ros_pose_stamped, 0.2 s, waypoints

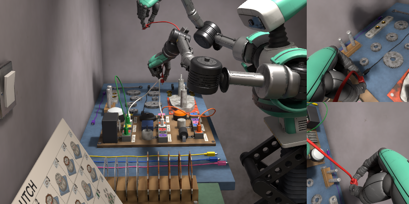R 534 -265 369, 18 -22 -96, 78 63 0, 1, tips 15 36 124, 16 59 125, 7 44 66, -10 42 59, -22 41 53. L 474 -183 169, -13 -34 -93, -91 40 -1, 1, tips 15 -36 124, 17 -58 126, 7 -45 63, -10 -43 56, -22 -42 51. Base. Camera 494 1531 591, 1 -96 -29, -100 0 -2
right_pose: {position: {x: 0.5338, y: -0.2649, z: 0.3692}, orientation: {x: 0.427, y: 0.893, z: -0.061, w: 0.130}}
right_gripper: {position: 0.0009}
right_thumb: {thumb_x: 0.0153, thumb_y: 0.0356, thumb_z: 0.1242}
right_index: {index_x: 0.0162, index_y: 0.0592, index_z: 0.1254}
right_middle: {middle_x: 0.0066, middle_y: 0.0439, middle_z: 0.0657}
right_ring: {ring_x: -0.0100, ring_y: 0.0420, ring_z: 0.0587}
right_little: {little_x: -0.0215, little_y: 0.0409, little_z: 0.0528}
left_pose: {position: {x: 0.4740, y: -0.1835, z: 0.1689}, orientation: {x: 0.535, y: -0.824, z: 0.107, w: 0.151}}
left_gripper: {position: 0.0005}
left_thumb: {thumb_x: 0.0152, thumb_y: -0.0357, thumb_z: 0.1241}
left_index: {index_x: 0.0166, index_y: -0.0576, index_z: 0.1256}
left_middle: {middle_x: 0.0065, middle_y: -0.0449, middle_z: 0.0629}
left_ring: {ring_x: -0.0104, ring_y: -0.0432, ring_z: 0.0557}
left_little: {little_x: -0.0220, little_y: -0.0421, little_z: 0.0510}
base: {forward: 0.0000, left: 0.0000, turn_left: 0.000}

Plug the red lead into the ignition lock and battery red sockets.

right_pose: {position: {x: 0.5353, y: -0.2502, z: 0.3447}, orientation: {x: 0.470, y: 0.880, z: -0.031, w: 0.064}}
right_gripper: {position: 0.0000}
right_thumb: {thumb_x: 0.0151, thumb_y: 0.0403, thumb_z: 0.1228}
right_index: {index_x: 0.0168, index_y: 0.0535, index_z: 0.1230}
right_middle: {middle_x: 0.0065, middle_y: 0.0440, middle_z: 0.0651}
right_ring: {ring_x: -0.0100, ring_y: 0.0420, ring_z: 0.0588}
right_little: {little_x: -0.0211, little_y: 0.0409, little_z: 0.0528}
left_pose: {position: {x: 0.4739, y: -0.1447, z: 0.2000}, orientation: {x: 0.535, y: -0.825, z: 0.104, w: 0.152}}
left_gripper: {position: 0.0000}
left_thumb: {thumb_x: 0.0169, thumb_y: -0.0477, thumb_z: 0.1201}
left_index: {index_x: 0.0182, index_y: -0.0454, index_z: 0.1214}
left_middle: {middle_x: 0.0065, middle_y: -0.0449, middle_z: 0.0628}
left_ring: {ring_x: -0.0102, ring_y: -0.0427, ring_z: 0.0558}
left_little: {little_x: -0.0216, little_y: -0.0421, little_z: 0.0510}
base: {forward: -0.0001, left: -0.0001, turn_left: 0.000}
